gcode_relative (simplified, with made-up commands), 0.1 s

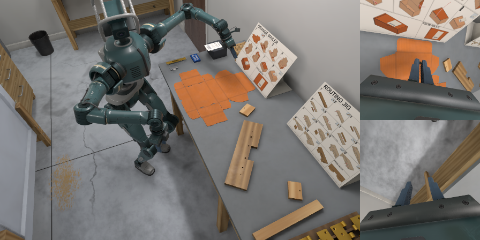R 471 -350 148, 0 -1 -100, -15 99 0, 41. L 526 424 180, 51 -3 -86, 59 -72 37, 6. Base. Camera 989 -875 1176, -39 52 -76, 86 51 -8

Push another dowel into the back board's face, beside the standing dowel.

T2 G91 G1 X1.0 Y-5.2 Z-12.8 A4.6 B-0.2 C-7.9 S0.2
